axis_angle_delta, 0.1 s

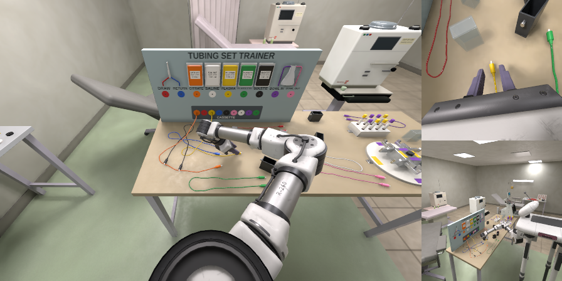R 768 -124 45, 16 -66 -74, -97 -24 0, 32. Base. Head 0 45. Camera 251 0 626, 71 0 -71, 0 -100 0

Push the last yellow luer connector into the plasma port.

position: 0.5 -1.2 -2.5; rotation: 0.47 0.00 -0.88 1.0
base: 0.0 0.0 0.0
head: 0.1 0.0
